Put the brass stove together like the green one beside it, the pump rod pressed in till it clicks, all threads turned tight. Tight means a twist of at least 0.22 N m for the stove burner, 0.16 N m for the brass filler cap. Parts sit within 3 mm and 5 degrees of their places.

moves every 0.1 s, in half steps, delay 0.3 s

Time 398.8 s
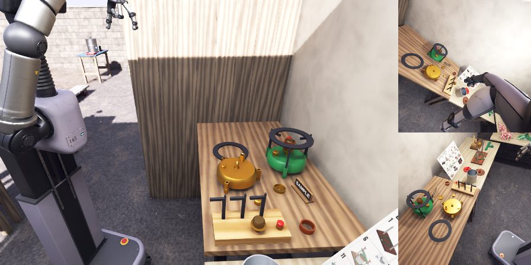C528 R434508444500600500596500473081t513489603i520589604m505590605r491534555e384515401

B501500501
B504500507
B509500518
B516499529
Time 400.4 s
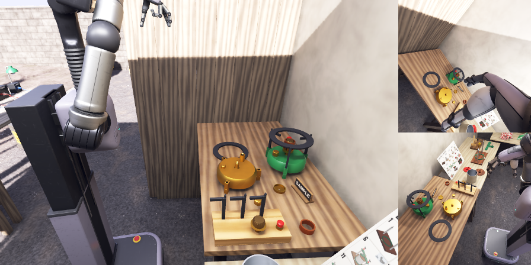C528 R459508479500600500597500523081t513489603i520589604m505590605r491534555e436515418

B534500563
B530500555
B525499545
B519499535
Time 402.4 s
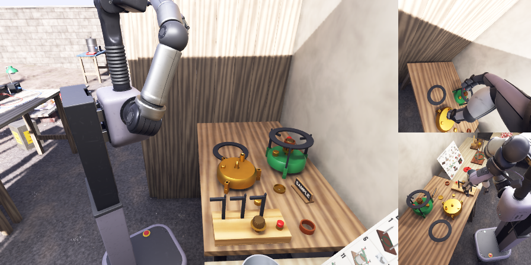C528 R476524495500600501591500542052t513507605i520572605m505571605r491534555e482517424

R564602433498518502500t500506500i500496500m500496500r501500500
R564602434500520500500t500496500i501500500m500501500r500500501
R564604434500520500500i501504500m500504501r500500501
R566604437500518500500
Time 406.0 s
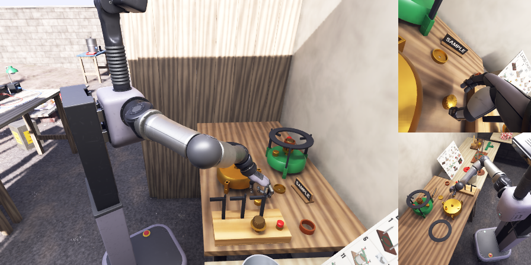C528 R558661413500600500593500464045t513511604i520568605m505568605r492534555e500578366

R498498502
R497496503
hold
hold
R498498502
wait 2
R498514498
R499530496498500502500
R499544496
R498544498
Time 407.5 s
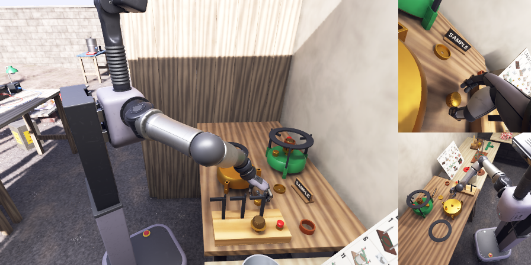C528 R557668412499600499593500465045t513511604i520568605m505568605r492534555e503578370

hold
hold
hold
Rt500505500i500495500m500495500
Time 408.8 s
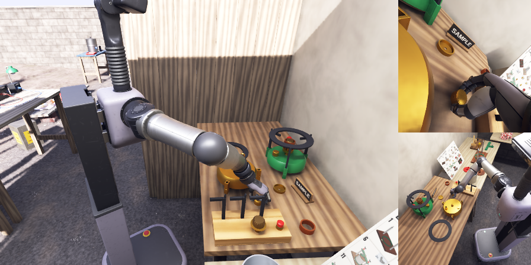C528 R557671412499600499593500464029t513518604i520559605m505559605r492534555e504579370

Rt501512498i499496499m500494498r500500498
Rt501521495i499493498m500491497
Rt501519495m500491497r500500497
Rt501519495i499491498m500490497
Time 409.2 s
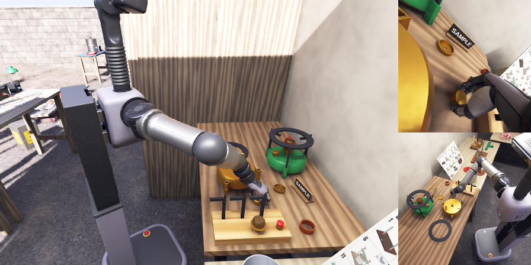C528 R557671412499600499593500464027t513518604i520557605m505557605r492534555e504579370

Rm500489496r500500498
Rr500500498
Rt502519494m499489496r500500498
hold
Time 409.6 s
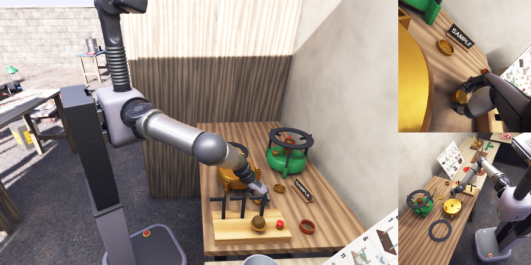C528 R557671412499600499593500464024t513520604i520556605m506557606r492534552e504579370

R500494502t502521494i498491497r500500498
R497474503500498500500i498490497r500501498
R492450508500496500500m500489496
R478424524500486498500t502521493r500501498
R464410541500474498500
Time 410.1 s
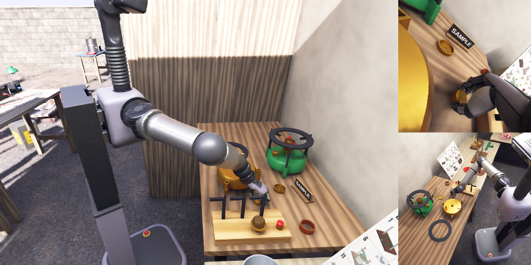C528 R557670412499600499594500465024t513520604i520557605m505556606r492534549e504579370

R448410560500460500500
R439418572500452500500
R431432581500446500500t501521494r500501499
R427440586500442500500
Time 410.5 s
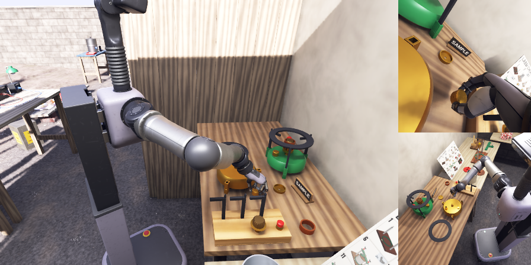C528 R552656418500600500597500477023t513521604i520557605m505556606r492535548e497580363

R422450589500438500500
R422458593500438500500
R422468593500438500500
R424478590500442500500
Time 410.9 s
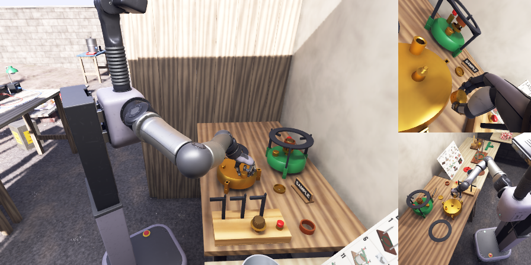C528 R541646432500600500600500509023t513521604i520557605m505556606r492536547e494581360

R435494578502448500500
R448510560502460500500
R467522538502474500500
R483526519
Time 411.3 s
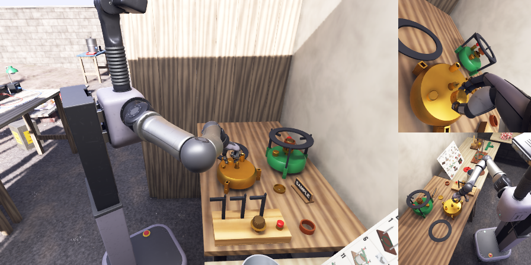C528 R528642446501600500591499543023t513521604i520557605m505556606r492536547e498578364

R494522507
hold
hold
hold
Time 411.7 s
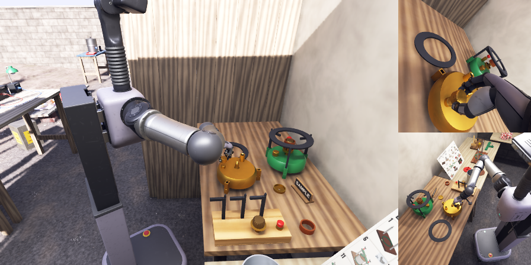C528 R524646451501600501585499553023t513521604i520557605m505556606r492536547e501576367

hold
R498502502
R498506500498500502500
R498508500
R498510498
R498510498e500508500
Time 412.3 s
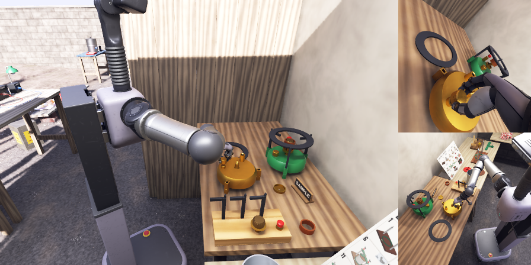C528 R524647451500600501585499553023t513521604i520557605m505556606r492536547e501576367

R498512500e500506498
R498512500e502506502
R500512502e503504503
R500512502
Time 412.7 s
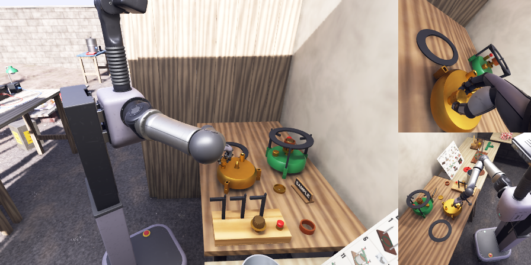C528 R524648450500600500585500553023t513521604i520557605m505556606r492536547e502577368

R500512502
R498512502
R498512502
R498498502
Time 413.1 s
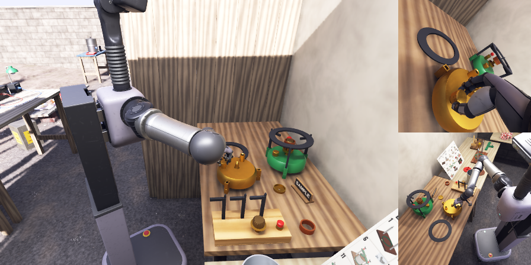C528 R524651450500600500585500553023t513521604i520557605m505556606r492536547e502577368

hold
hold
hold
hold
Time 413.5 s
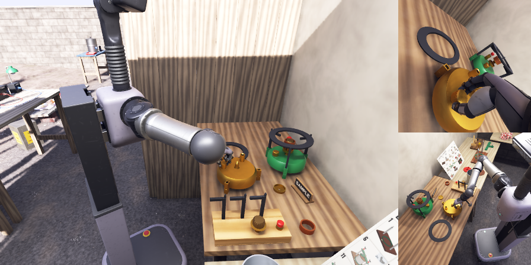C528 R524651450500600500585500553023t512521604i520556605m505556606r492536547e502577369

hold
R498500502500546500500
R498500502500592500500
R498500502500626500500
R498500502498638500500e571496629
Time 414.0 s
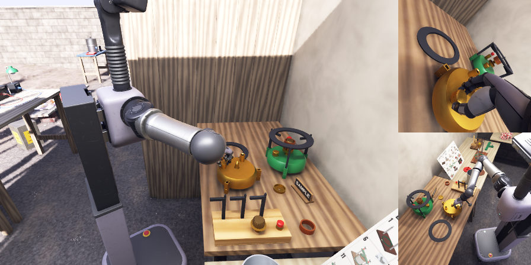C528 R524651450500600500588501548023t512521604i520557605m505556606r492536547e503577370

R498500502498642498500
R498500502498642498500
R498500502498642498500
R496500501498642500500e521498591
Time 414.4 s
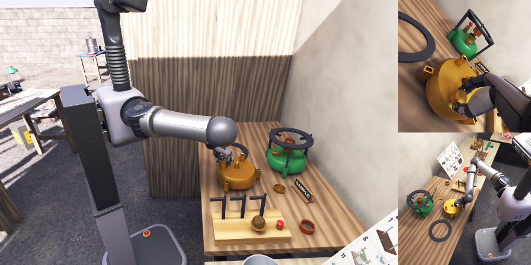C528 R524651450499600500597501475023t512521604i520556605m505556606r492536547e515575389

R496500501498642500500e513480579
R498500502498642500500e508476565
R498500502498642500500
R498500502500642500500
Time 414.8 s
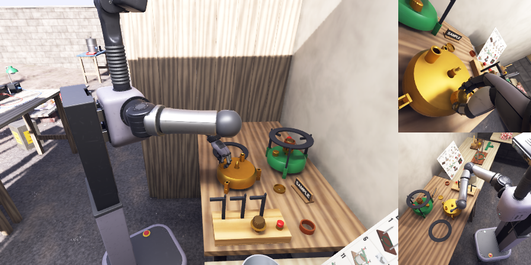C528 R524651450499600500548500412023t512521604i520556605m505556606r492536547e519575405

R498500502500642500500
R498500502500642500500t504521493
R498500502500640500500
R498500502500640500500
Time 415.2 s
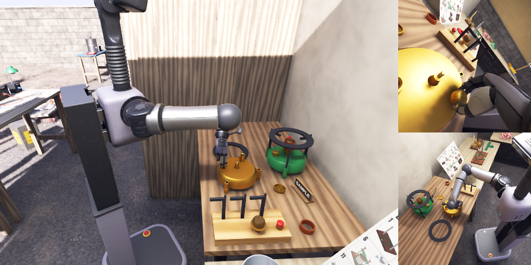C528 R524651450500600500468500405023t512521604i520556605m505556606r492536547e520575409

R498500502498640500500e489518432
R498500502498642500500
R498500502498642500500
R498500502500642498500
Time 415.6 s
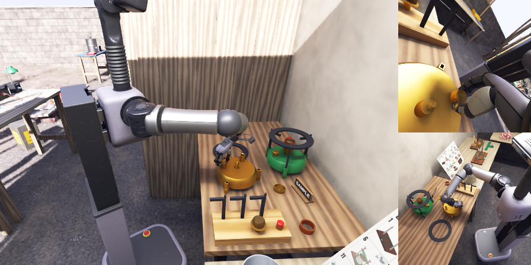C528 R524651451500600500409500458023t513521604i520556605m505556606r492536547e519578402

R498500500500642498500
R498500500500642498500
R498500500500640500500
R498500500502632500500
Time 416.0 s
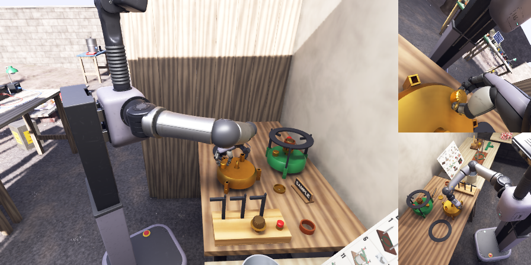C528 R524651451500600499408500538023t513520604i520556605m505556605r492536547e514579386

R498498502502594500500
R498498502502552498500
hold
hold
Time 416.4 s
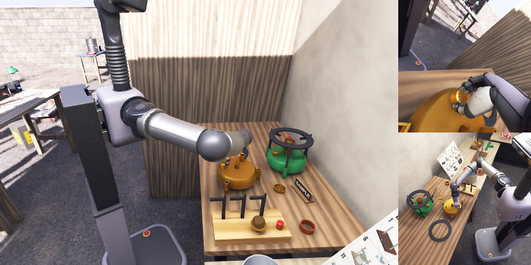C528 R524651451499600499459500591023t512521604i520556605m505556606r492536547e505579371

hold
hold
Rt501511498i499494499m500494498
Rt500500499i500499500m500499500
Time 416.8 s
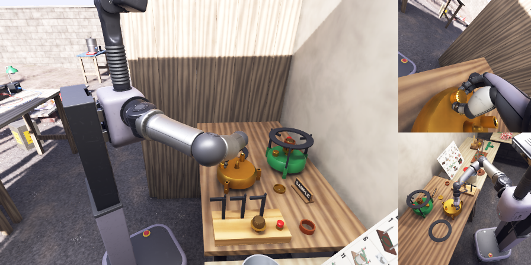C528 R524651451500600500466500594025t512520604i520557605m505557606r492536547e503579369

Rt500499500i500502500m500501500
Rt500498500i500503500m500503500
Rt500497500i500504500m500504500
Rt500495500i500506500m500507500r500499502
Rt501497500i500504500r500499504
Rm500503499r500500505
Rr500499505
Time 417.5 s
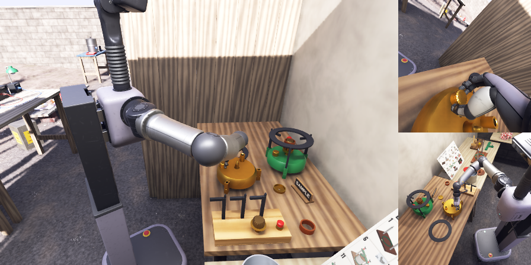C528 R524651451500600500466500594032t512516604i520561606m505561606r492536547e503579369

Rr500499505
R498500502500478500500t500501500m501500500
R498500502500438500500
R498500502500400500500r500500501
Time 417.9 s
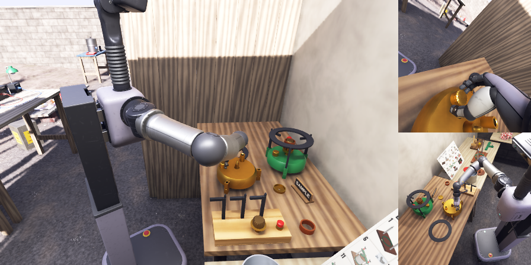C528 R524651451500600500466500594037t513514604i520563605m505564605r492534553e503579369

R499500504500378502500e557502583
R499498504500372502500
R498498502500370500500
R498496502500370500500
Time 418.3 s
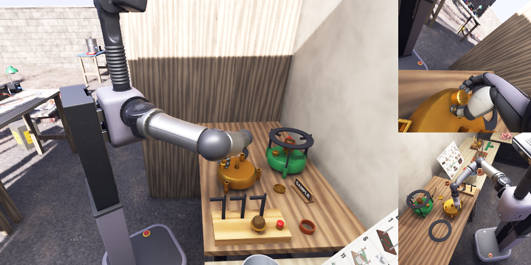C528 R524652450500600500428500570036t513515604i520563605m506564605r492534555e510578378

R498498502500368500500
R498498502500370502500
R498500500500370502500e520498576
R498498500500370500500
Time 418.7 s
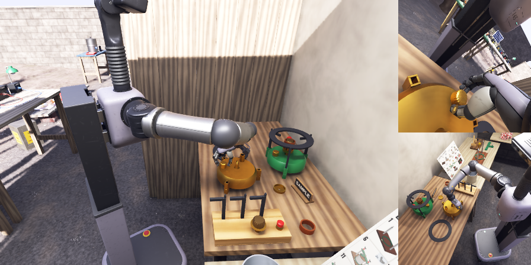C528 R524652451500600500400500501036t513515604i520563605m506564605r492534555e517578394

R498498500500370500500
R498498502500370500500
R500498502500370500500
R500498502500370500500
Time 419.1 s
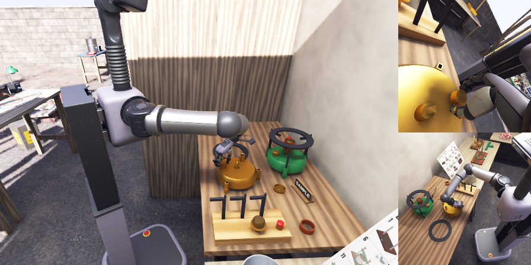C528 R524652450500600500427500432036t513515604i520563605m506564605r492534555e520577405

R498498500500372500500e499484504
R498498500500372500500
R498498502500372500500
R498498502500370500500
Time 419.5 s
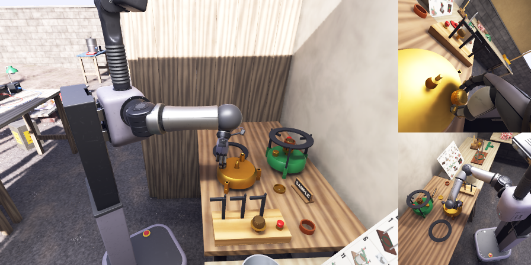C528 R524652450500600500494500400036t513515604i520563605m506564605r492534555e520574410

R498498502500370500500
R498498502500370500500
R498498502500370500500
R497498503500370500500e473486410
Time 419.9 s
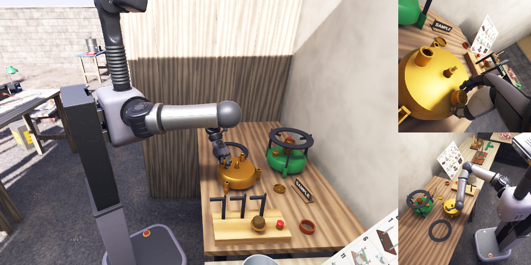C528 R524652450500600500564500423036t513515604i520563605m506564605r492534555e519570405

R497498503500370500500
R497498503500370500500
R498498502500370500500e438510377
R495496503500392498500
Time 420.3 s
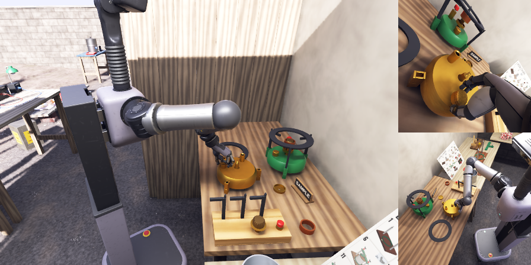C528 R524652450499600500599501488036t513515604i520563605m506564605r492534555e515566392

R497496503502432498500
hold
hold
R500500502
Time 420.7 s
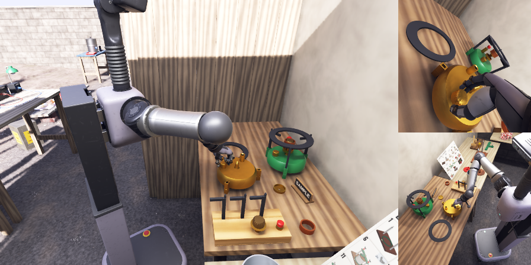C528 R524651450500600500587501549036t513515604i520563605m506564605r492534555e506568375

hold
hold
hold
hold
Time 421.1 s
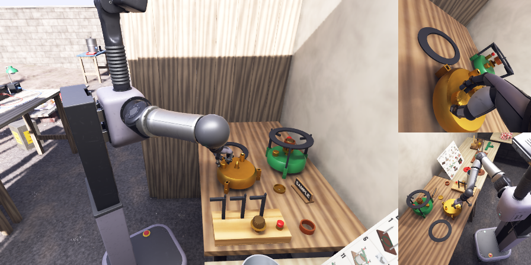C528 R524651451499600500585500553036t513515604i520563605m506564605r492534555e505568374

R500502500
hold
hold
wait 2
Rt500505500i500494500m500495500
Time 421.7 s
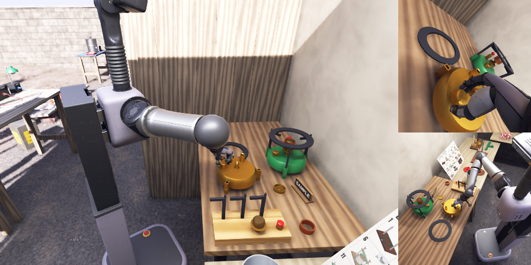C528 R524652450499600500585501553036t513515604i520563605m506564605r492534555e505568373

hold
Ri500494500m500495500
Rt500504500i500494500m500495500
Rt500499500i500499500m500495500
Rt500501500i500498500m499500500
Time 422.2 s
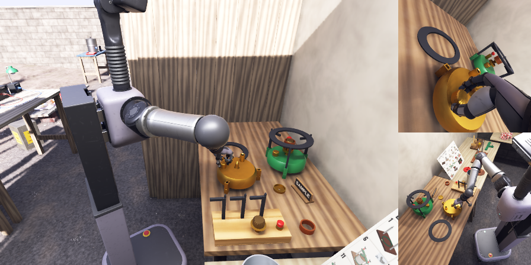C528 R524652450499600500585501553028t513519604i520558606m506559605r492534555e505568373

R498498502t500507499i499495499m500498499
Rt501514497i499492498m500496498r500500497
Rt501517495i499491497m500493497
Rt501516496
R498498502500524500500t501516496i498490497m499492498r500500498
R500498502498568500500t502516496r500500498
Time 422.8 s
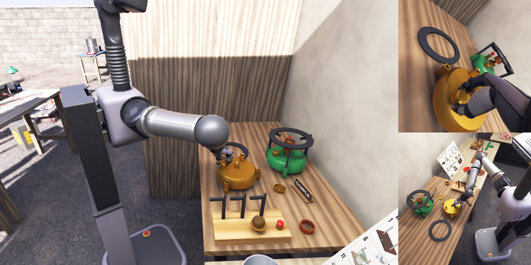C528 R524652450499600500585501552025t513520604i520557606m506558605r492534553e505568373

R500498502498608500500t502513497i498491498m500493498r500500498
R500498502498632498500r500500498e562498625
R498498502500640498500t502514497i499490498r500500498
R498498500500640498500t502517496r500501498
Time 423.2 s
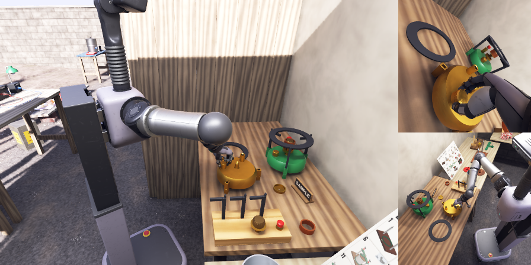C528 R524652450499600499597501525024t512520604i520557605m505557605r492534551e510567382

R498498500498640498500r500501498
R498500500498640498500
R496500501498642500500r500501499e514532556
R496500501498642500500
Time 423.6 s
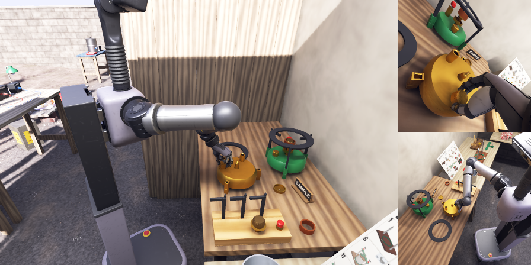C528 R524652450499600500585501447024t512519605i520556606m506557605r492535548e518568400

R496498499500642500500
R496498501498640500500
R496498501500640500500
R496500501500640500500t504517495r500501499
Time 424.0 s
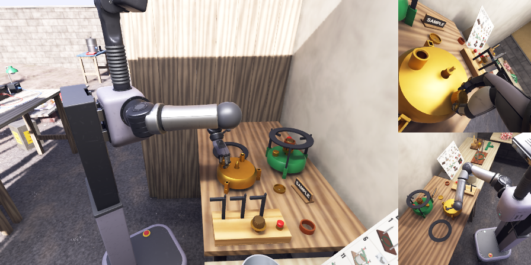C528 R524652450500600500519500402024t512520605i520556606m506557605r492536547e520573409

R496500501500642500500
R496498501500642500500t504512497i499493498m499495498e495522452
R496498501498640500500
R498498502498640500500t502513497
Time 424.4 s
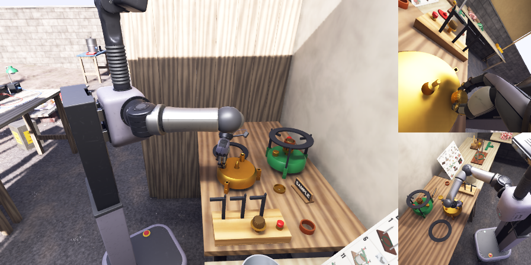C528 R524652450500600500441500419024t512520604i521556606m506557605r492536547e520577407

R498500502498640500500t502512497i498493498
R498498502500640500500m500495499
R498498502500640500500
R498498502500642500500
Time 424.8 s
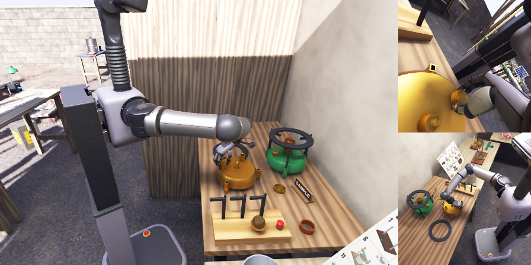C528 R524652450500600499401500488025t513520604i521556606m505557605r492537547e518579396

R500500502500642500500
R500500502500642500500t501514497i499492498m500494498
R500498502502616500500t502515497i499491498
R500498502502572500500t502517495i499490497m500493497
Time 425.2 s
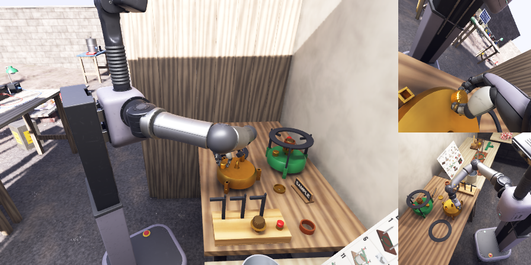C528 R524652450500600499424501565025t513520604i520556606m505557605r492537547e510579379

hold
Rt502514497i499492498m500494498
Rt502512497i499493498m499495498
hold
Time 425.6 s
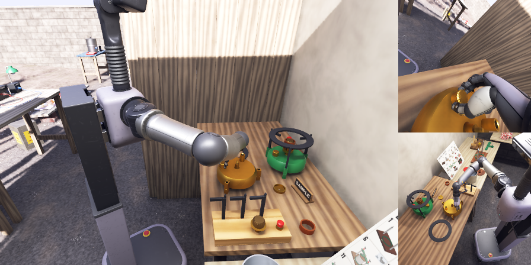C528 R524652451499600500466500594024t513520604i520556606m506557605r492537547e503579370

Rt502509498i499495499m500496499
Rt501503500i499498500m500499500
Rt500499500i500501500m501501500
Rt500498500i500502500m500502500
Rt500497500i500503500m500503500
Rt500496500i500504500m500504500
Ri500506500m500504500r500499504
Rt500499500
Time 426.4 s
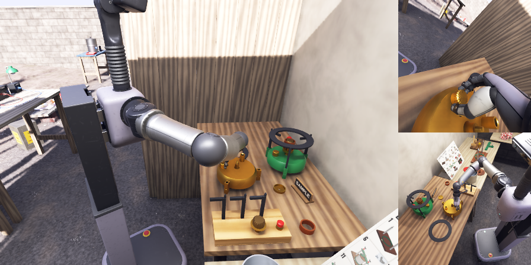C528 R524652451499600500466500594029t513517605i521559606m506559605r492537547e503579370

Ri499502499r500499504
Rr500499504
R498498502500494500500r500499504
R498500500500456500500r500499504
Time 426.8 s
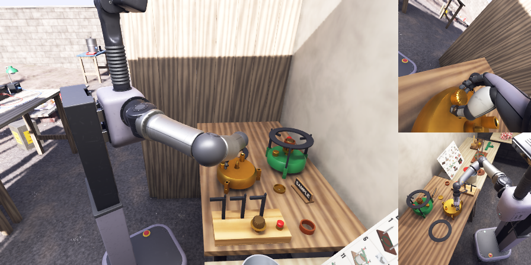C528 R524652451499600500466500594036t513515605i521564606m506563605r492536550e503579370

R498500500498412500500r500499503
R498500502500376500500
R499498504500362500500
R499498504502360502500
